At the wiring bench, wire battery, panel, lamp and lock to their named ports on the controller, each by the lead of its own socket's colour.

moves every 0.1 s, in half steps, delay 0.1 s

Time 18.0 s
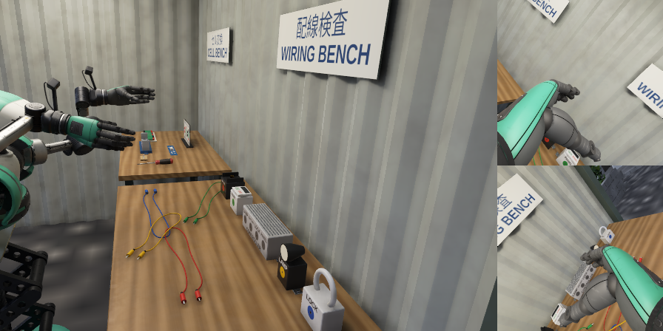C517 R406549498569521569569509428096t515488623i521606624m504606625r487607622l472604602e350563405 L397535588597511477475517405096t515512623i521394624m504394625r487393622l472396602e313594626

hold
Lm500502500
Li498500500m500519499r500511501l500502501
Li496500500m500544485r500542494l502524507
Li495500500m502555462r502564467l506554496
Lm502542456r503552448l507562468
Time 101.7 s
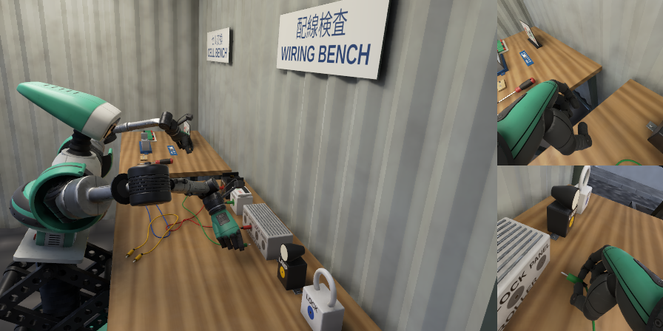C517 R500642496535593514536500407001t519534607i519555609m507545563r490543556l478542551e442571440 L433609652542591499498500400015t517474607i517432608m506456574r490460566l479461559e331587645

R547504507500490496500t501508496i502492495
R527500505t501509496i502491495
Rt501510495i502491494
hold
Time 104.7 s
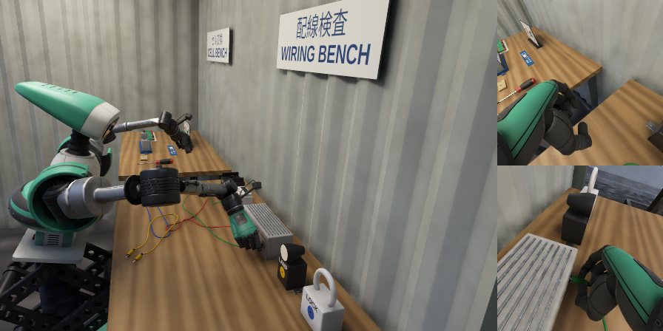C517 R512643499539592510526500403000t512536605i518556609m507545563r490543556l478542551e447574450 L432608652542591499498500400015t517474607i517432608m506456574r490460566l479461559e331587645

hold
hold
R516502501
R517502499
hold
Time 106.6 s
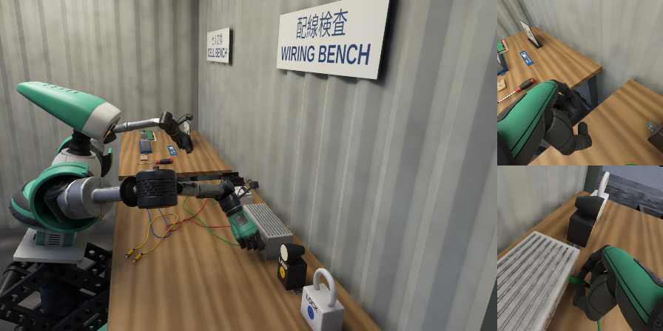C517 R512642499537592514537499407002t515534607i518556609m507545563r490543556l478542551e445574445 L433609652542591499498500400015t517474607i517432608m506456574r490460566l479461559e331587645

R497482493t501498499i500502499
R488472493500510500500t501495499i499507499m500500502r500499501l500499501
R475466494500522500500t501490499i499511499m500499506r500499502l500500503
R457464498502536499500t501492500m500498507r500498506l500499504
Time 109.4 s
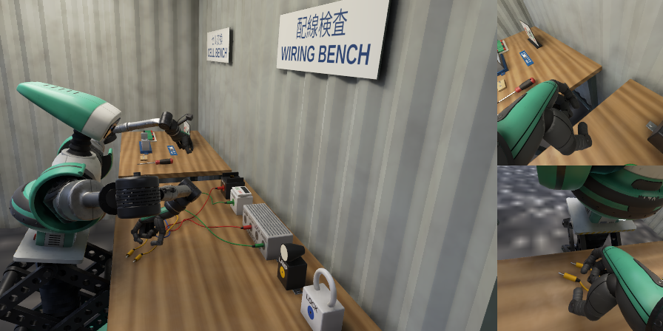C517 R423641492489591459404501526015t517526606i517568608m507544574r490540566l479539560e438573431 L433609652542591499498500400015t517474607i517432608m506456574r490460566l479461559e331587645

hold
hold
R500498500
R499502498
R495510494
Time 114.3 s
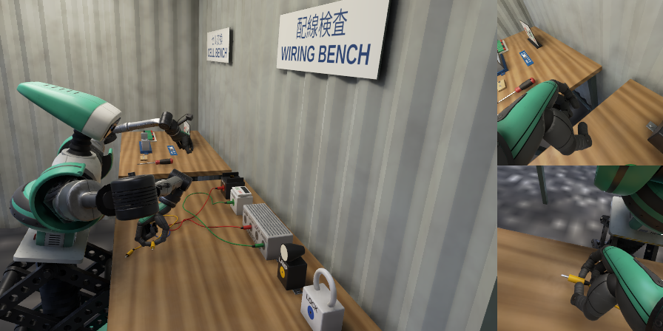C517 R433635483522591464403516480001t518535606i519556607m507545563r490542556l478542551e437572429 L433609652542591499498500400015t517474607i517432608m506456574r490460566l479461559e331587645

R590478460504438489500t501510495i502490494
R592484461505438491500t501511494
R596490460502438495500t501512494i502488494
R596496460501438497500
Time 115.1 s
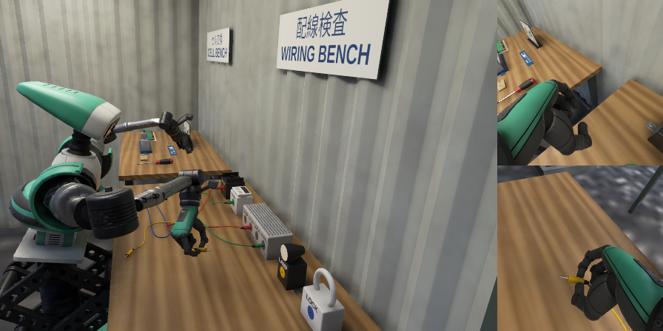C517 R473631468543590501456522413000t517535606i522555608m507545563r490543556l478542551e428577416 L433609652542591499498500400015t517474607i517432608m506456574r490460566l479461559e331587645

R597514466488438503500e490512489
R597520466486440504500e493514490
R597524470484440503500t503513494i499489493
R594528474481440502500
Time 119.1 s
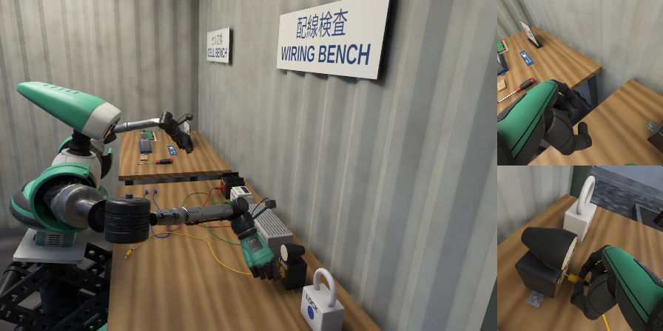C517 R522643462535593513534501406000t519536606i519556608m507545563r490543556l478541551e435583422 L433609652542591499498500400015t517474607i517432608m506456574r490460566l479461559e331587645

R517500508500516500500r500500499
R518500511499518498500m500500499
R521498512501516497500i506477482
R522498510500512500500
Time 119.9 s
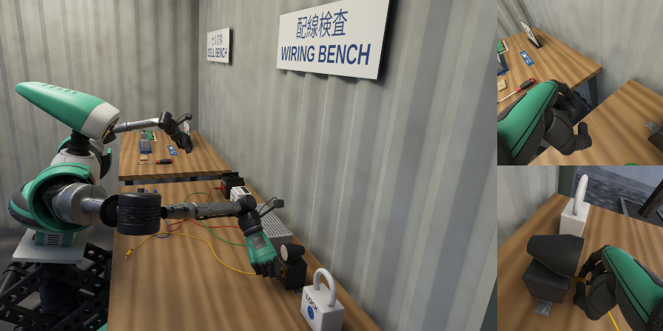C517 R525643463536593508520501402000t515536606i518556608m507545562r490543556l478541551e440582430 L432608652542591499498500400015t517474607i517432608m506456574r490460566l479461559e331587645

R501498497502480499500
R498498496500478500500t506524483r500501500l501501500
R496498495500484500500
hold
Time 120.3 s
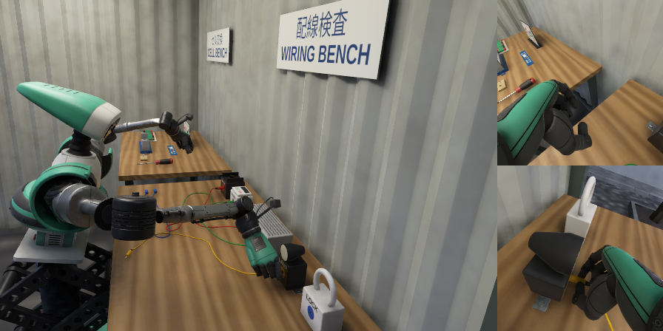C517 R525643463535593513531501405000t517536606i519556608m507545562r490543556l478542551e437582425 L433609652542591499498500400015t517474607i517432608m506456574r490460566l479461559e331587645

R499498498500496500500
hold
hold
R500498500t502519488i504482487
R503498501t501507496i502493496
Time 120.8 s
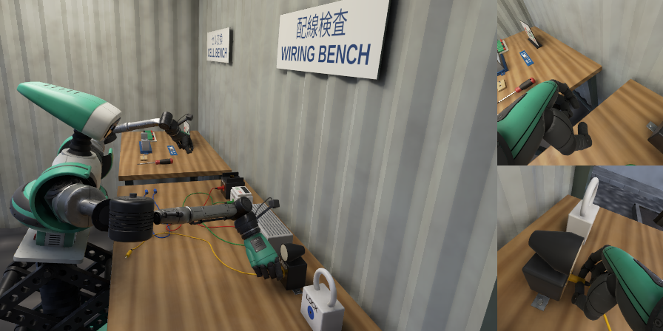C517 R524643463535593513534501406000t517536606i519556608m507545562r490543556l478542551e436583424 L433609652542591499498500400015t517474607i517432608m506456574r490460566l479461559e331587645

Rt500499500i500501500
R502496499t500499500
R499490498t500498500i499502500
R495482498500502500500t500498500i499502500
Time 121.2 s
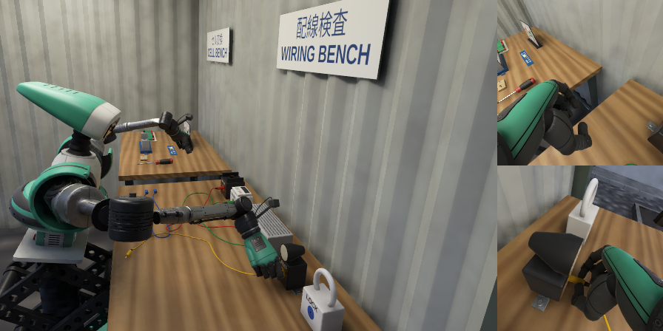C517 R525642462535593514534501406002t517534607i519557609m507545562r490543556l478542551e436583424 L433609652542591499498500400015t517474607i517432608m506456574r490460566l479461559e331587645

R482472500503510501500t500495500i499507499m500500502r500499501l500499501
R469466504507518501500t500492500i499510500m500499506r500500503e496486495
R449462508512530501500t500494500i499508500m499499508r500499504l501498505e492484497
R429462518514540502500m499499507r500497505l500499503e495486498
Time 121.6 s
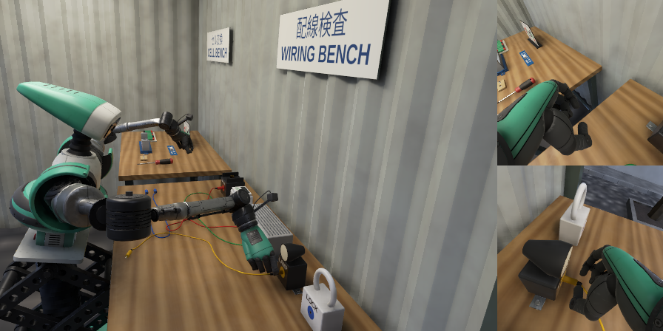C517 R520637463536592513526504403012t517528606i517566608m507544566r490543558l478541552e435581423 L433609652542591499498500400015t517474607i517432608m506456574r490460566l479461559e331587645

R413468527516548501500m500500506r500498506l501498506e495488498
R403474534518552500500i500500499m500500504
R400480536517554499500r500500504l501499504
R396484537514554498500
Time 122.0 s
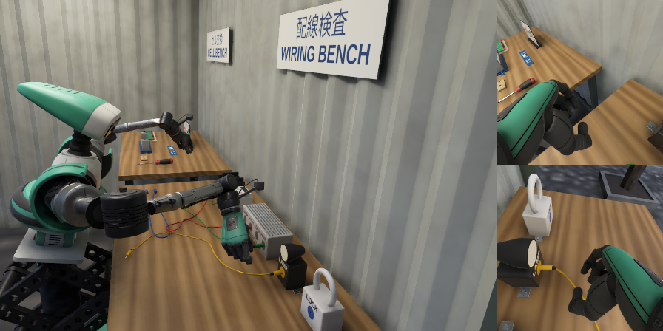C517 R503631468540591512493515401014t517526606i517568608m506543574r490541564l479539558e434579422 L433609652542591499498500400015t517474607i517432608m506456574r490460566l479461559e331587645

R397488539512554497500e508484516
R398492541510556498500e506466522
R398494541507556497500e506456528
R396500542504556498500e507458530
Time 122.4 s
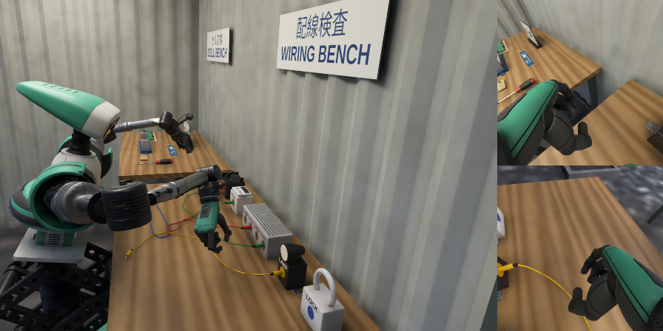C517 R483628476545589502458524412014t517526606i517568607m506543574r490540566l479539559e434575424 L433609652542591499498500400015t517474607i517432608m506456574r490460566l479461559e331586645

R399496543502554499500e509456538
R398502541501554502500e511468539
R398502541499554503500e514478540
R400506540497556504500e516486539
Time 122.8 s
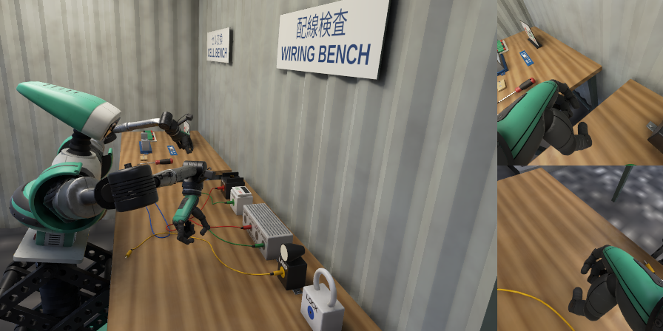C517 R463628484545588486430525433014t517526606i517568607m506543574r490540566l479539559e436567431 L433609652542591499498500400015t517474607i517432608m506456574r490460566l479461559e331587645

R400508540496556506500e516488539
R399512538496554511500e514492535
R401514538495554513500
R402518537496554515500
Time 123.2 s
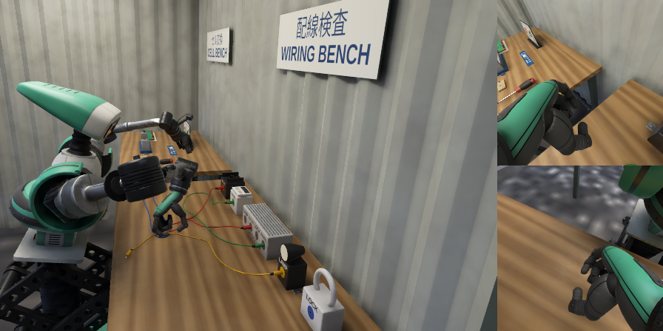C517 R443630491532589469409520463014t517526606i517568607m506543574r490540566l479539559e439564438 L433609652542591499498500400015t517474607i517432608m506456574r490460566l479461559e331586645

R403522534497554517500
R404526531498552519500
R414532525500548518500
R426536517500542515500
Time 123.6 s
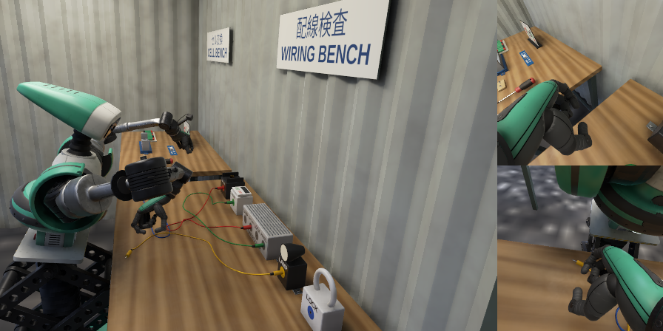C517 R423634497509590458400509496014t517526606i517568607m506543574r490540566l479539559e441566442 L433609652542591499498500400015t517474607i517432608m506456574r490460566l479461559e331587645

R450536506501534513500
R471532498502524510500
R487520495503514505500
hold
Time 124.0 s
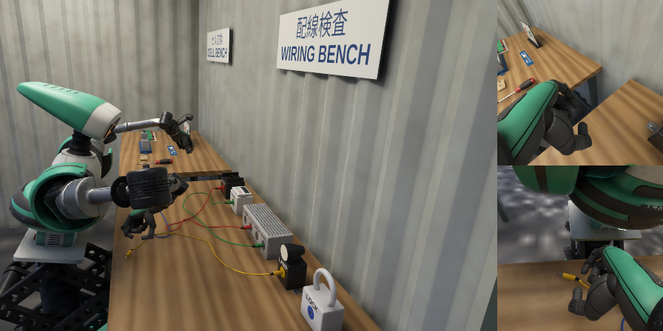C517 R414641498494591458401501517014t517526606i517568607m506543574r490540566l479539559e442571440 L433609652542591499498500400015t517474607i517432608m506456574r490460566l479461559e331587645

hold
hold
R496504497500498500500
R492510493500496500500
R486518489500492500500
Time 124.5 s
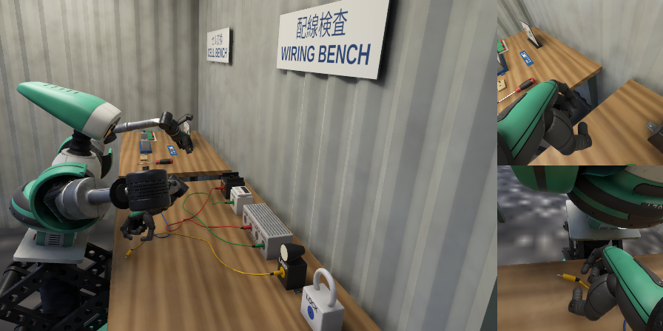C517 R413641498493591459402501518014t517526606i517568607m506543574r490540566l479539559e442571438 L433609652542591499498500400015t517474607i517432608m506456574r490460566l479461559e331587645

R483522488500490500500
R482528489500488500500
R484530490500488500500
R488530493500488500500
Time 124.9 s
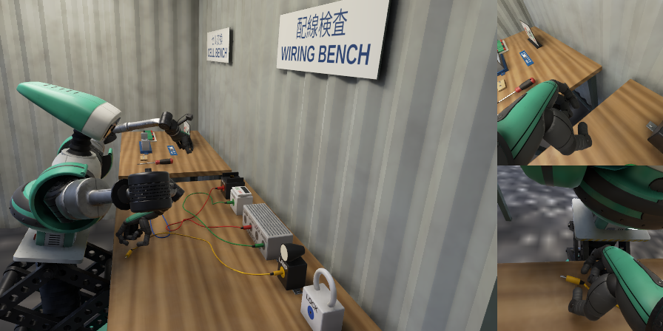C517 R410646496496591458401501512014t517526606i517568607m506543574r490540566l479539559e443573439 L433609652542591499498500400015t517474607i517432608m506456574r490460566l479461559e331587645

R493526494500490500500
R496520497501492502500
R497514499
R498508501500498500500
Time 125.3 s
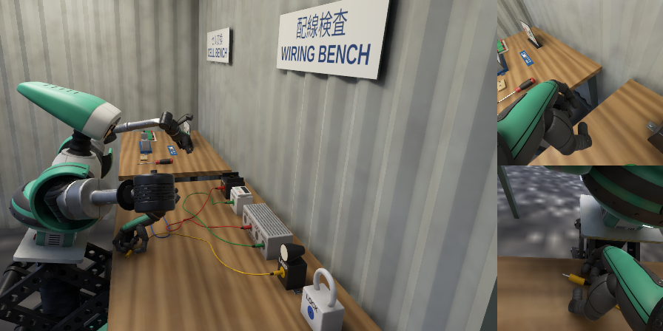C517 R409651494499591458400501505014t517526606i517568607m506543574r490540566l479539559e444575442 L433609652542591499498500400015t517474607i517432608m506456574r490460566l479461559e331587645

hold
Ri500500501
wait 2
R501504497t499505500i500496501
R500506496
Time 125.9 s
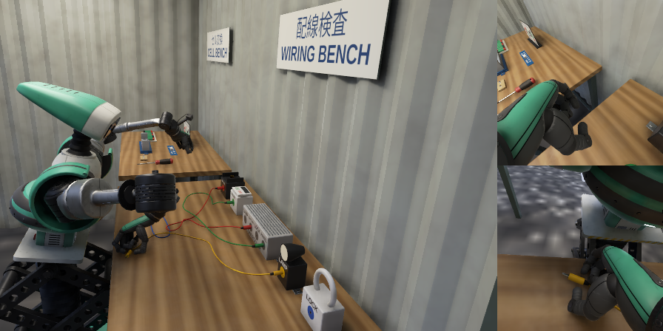C517 R408652495499591458400500504014t518526606i518567607m506543574r490540566l479539559e445575443 L433609652542591499498500400015t517474607i517432608m506456574r490460566l479461559e331587645

Ri500496500
R502506495i501496500
Ri501496501
Rt500502501i500496501
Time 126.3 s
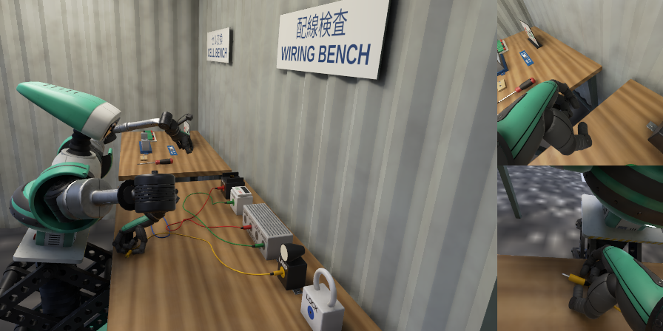C517 R408652494499591458400500504008t518530606i518563607m506543574r490540566l479539559e445575442 L433609652542591499498500400015t517474607i517432608m506456574r490460566l479461559e331587645

Rt500502501i500496501
Rt500503501i500496501
Rt500503501i500496501
Rt499504500i500496500
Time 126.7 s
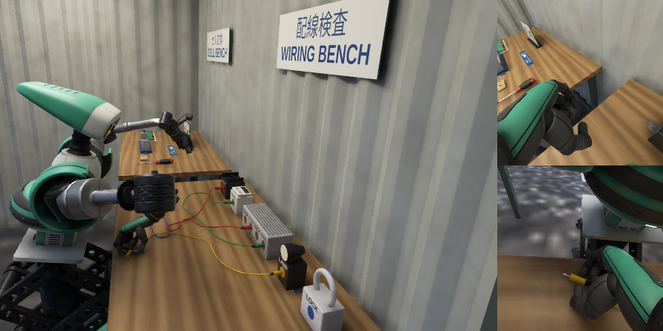C517 R408652494499591458400500504003t518533606i519558607m506543574r490540566l479539559e445575442 L433609652542591499498500400015t517474607i517432608m506456574r490460566l479461559e331587645

Rt500499500i499500500
Rt500503498i501496498m500500499r500500499l500500499
Rt501508496i502492496m500500497r500500497l500500498
R502502499t501511495i502489495l501500497
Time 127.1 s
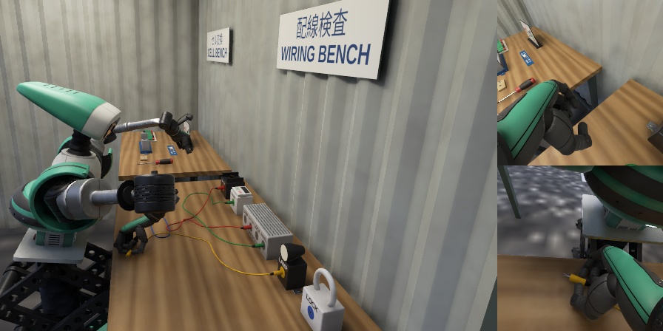C517 R408652494499591458400500504002t518534606i519557607m506543574r490540566l479539559e445575442 L433609652542591499498500400015t517474607i517432608m506456574r490460566l479461559e331587645

R501498497m500500497r500500497
R502486499500494500500t501511495i502489495m500500497r500500497l501501497
R503470501500484500500t501512495m500500497
R511452508500472500500t501508496i500492496m500500497r500500497l500500498
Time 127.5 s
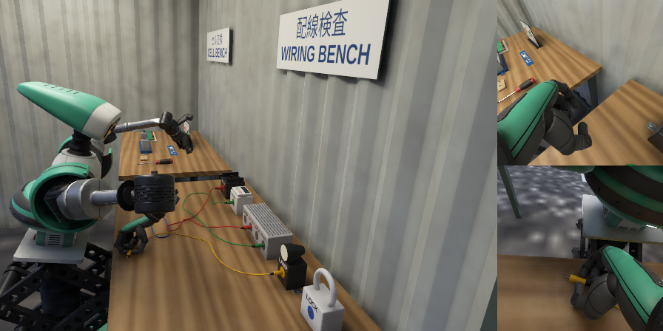C517 R409651494499591458400500503000t518535606i521556607m506543570r490540562l479539556e444575442 L433609652542591499498500400015t517474607i517432608m506456574r490460566l479461559e331587645

R522438518502460499500t502505498i494497498m500500497r500500497l500500498
R541434532502452499500t503506497i494496497m500500497l500500498
R557440542500446500500t503508496i498494496m500500497r500501497l500501498
R571452548498442501500t502509495i501493496m500500497
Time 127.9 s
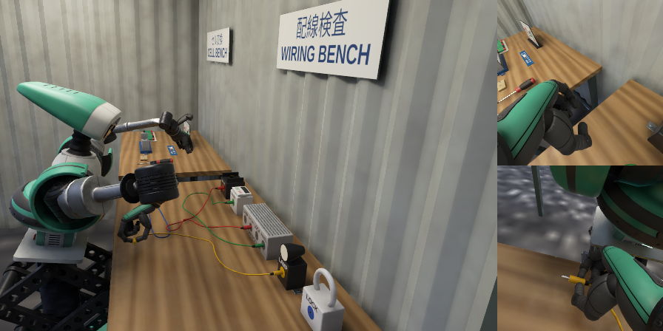C517 R413640497510591461403501478000t517535606i519556608m506544566r490540559l479539553e445570448 L433609652542591499498500400015t517474607i517432608m506456574r490460566l479461559e331587645

R578464554500440500500t502510495i502491496m500501498l500501499e504480575
R582474557501440502500t502511494i502490494r499501499l500501499e493464579
R583482559500440500500t502512494i502489494m500501499l500501499e480446580
R584490558500440500500r500501499l500501499e477452575
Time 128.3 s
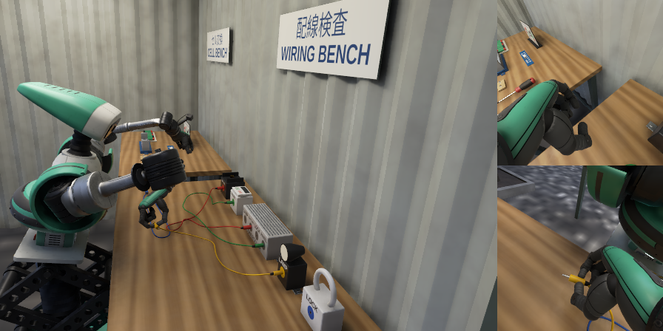C517 R428632508524592468419500441000t518535606i519556608m506544563r490541557l478541552e446565463 L433609652542591499498500400015t517474607i517432608m506456574r490460566l479461559e331587645

R584496556500440500500r500501499e487480561
R585502555500440500500e496502548
R586508557501440502500e499508540
R588512556501440502500e501512535
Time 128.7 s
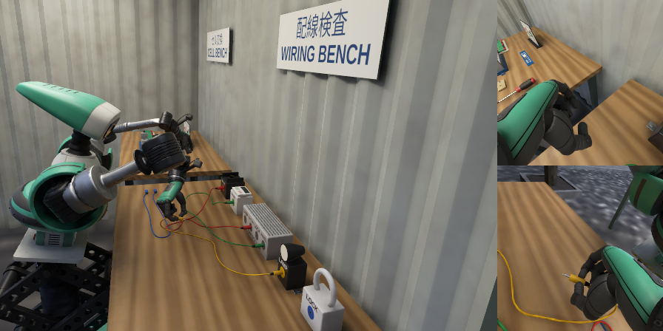C517 R448631521534592482454500411000t518535606i519556608m506545563r490543556l478542551e443560478 L433609652542591499498500400015t517474607i517432608m506456574r490460566l479461559e331587645

R587514554500440500500
R584520553502440499500
R586526552502440499500
R581530546501442502500
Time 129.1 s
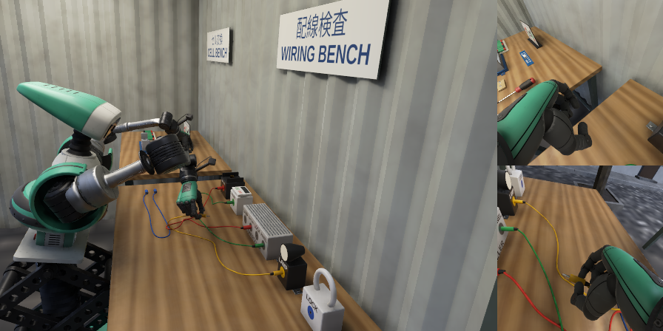C517 R463634531537593495488500401000t518535606i519556608m506545563r490543556l478542551e443562482 L433609652542591499498500400015t517474607i517432608m506456574r490460566l479461559e331587645

R573532539500448500500
R557530528500456500500
R542528520502468499500
R527520510502480499500
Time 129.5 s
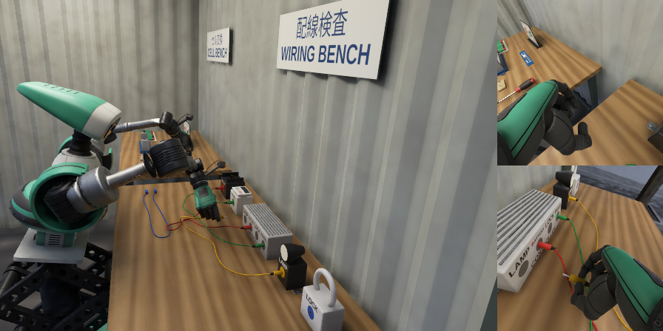C517 R477640540536593508523499403000t518535606i519556608m506545563r490543556l478542551e444566484 L433609652542591499498500400015t517474607i517432608m506456574r490460566l479461559e331587645

R512510503502490499500t501510495i502491494r500501500
Rt501509496i502492495
Rt501505498i501495497
R500500500
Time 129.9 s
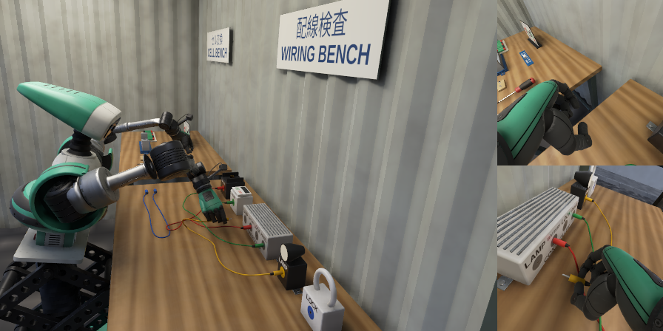C517 R480642541535593512532500405000t518535606i520556608m506545563r490543556l478542551e445567483 L433609652542591499498500400015t517474607i517432608m506456574r490460566l479461559e331587645

hold
Ri500495497
hold
hold
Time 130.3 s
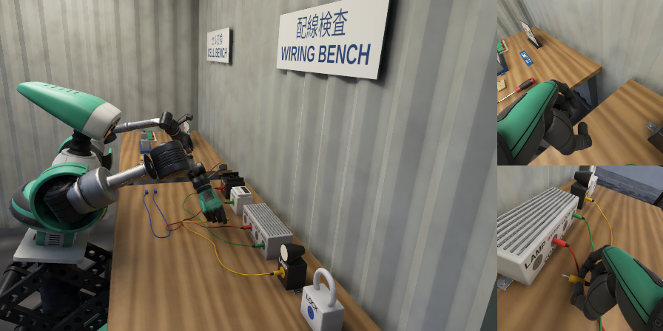C517 R481642541535593512532500405001t518535606i519556608m506545563r490543556l478542551e445567483 L433609652542591499498500400015t517474607i517432608m506456574r490460566l479461559e331587645

hold
hold
R526502503500502500500
R551502509500504500500
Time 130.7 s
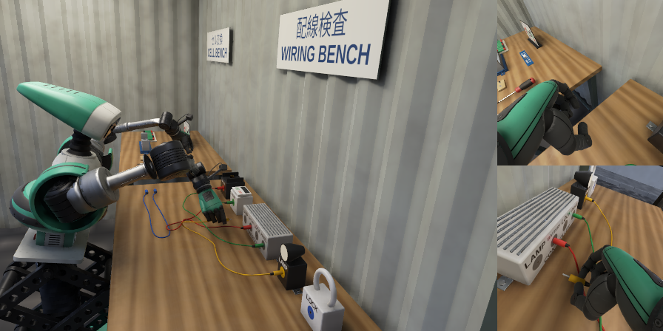C517 R481642541535593512532500405001t518535606i519556608m506545563r490543556l478542551e445567483 L433609652542591499498500400015t517474607i517432608m506456574r490460566l479461559e331587645

R559504512500504500500
R547502511t500506497i501494497
R528500507t501508496i502493496
Rt501505497i501495497
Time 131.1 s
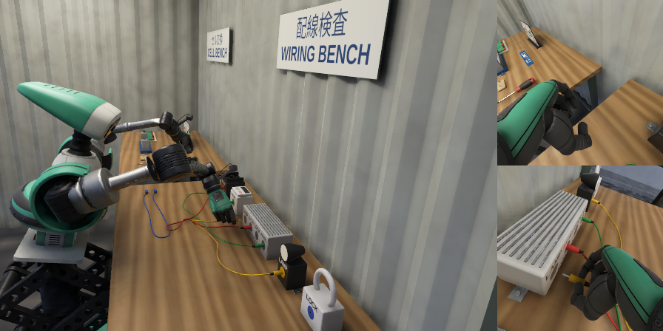C517 R490643543535593511530500404001t518535606i519556608m506545563r490543556l478542551e446570486 L433609652542591499498500400015t517474607i517432608m506456574r490460566l479461559e331587645

Rt501505498
hold
hold
hold
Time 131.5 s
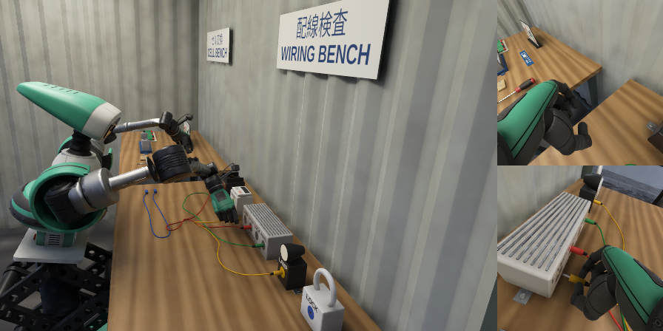C517 R492643543535593511530500405001t518535606i519556608m506545563r490543556l478542551e446570486 L433609652542591499498500400015t517474607i517432608m506456574r490460566l479461559e331587645

R501502502
R504502503
R506502504
R511500504
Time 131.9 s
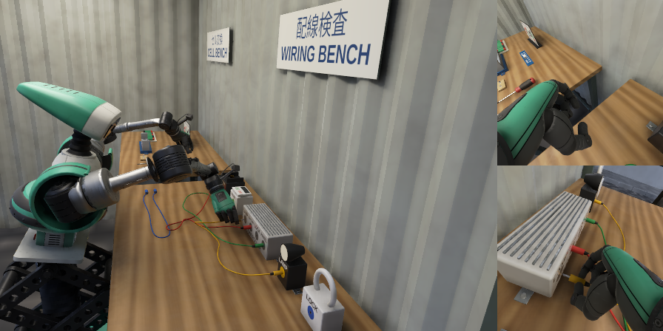C517 R492643544535593511530500405001t518534606i519556608m506545563r490543556l478542551e446571487 L433609652542591499498500400015t517474607i517432608m506456574r490460566l479461559e331587645

R511500504
R511498504
hold
Rt501506497
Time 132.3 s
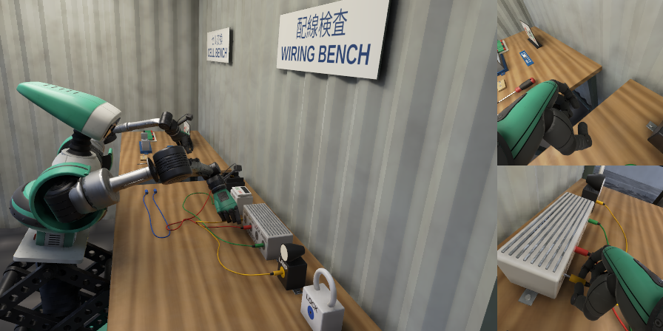C517 R494643544535593511530500405001t518535606i519556607m506545563r490543556l478542551e446571488 L433609652542591499498500400015t517474607i517432608m506456574r490460566l479461559e331587645

R503500501t501507497i501493497
Rt501508496i501492496
Rt502510496i502491495
R504500500500498500500t502516491i503485490m500500501l500500501
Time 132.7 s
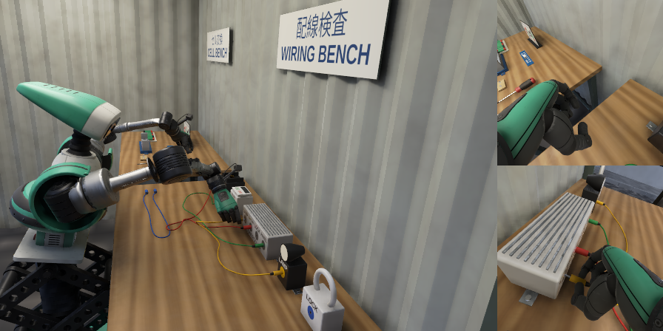C517 R494643544535593511530500405000t518535606i519556608m506545563r490543556l478542551e446571488 L433609652542591499498500400015t517474607i517432608m506456574r490460566l479461559e331587645

R506500499500496500500t504523485i505479484r500500501
R510500502t504523485i505478483
R514498507502504499500t504524484i505477482r499500500
R519500509502512499500m500500499r500500499
